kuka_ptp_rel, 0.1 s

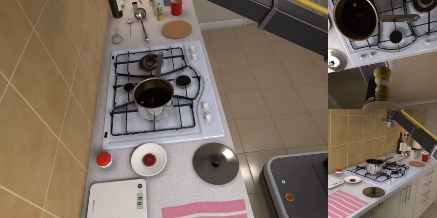R joints 22 110 220 252 0 -110 -22, 879 -332 1328, 0 0 -100, 0 -100 0, 40. Torso joints 690. Camera 880 458 1810, 3 -61 -79, -99 7 -9

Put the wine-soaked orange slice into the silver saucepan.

; hold
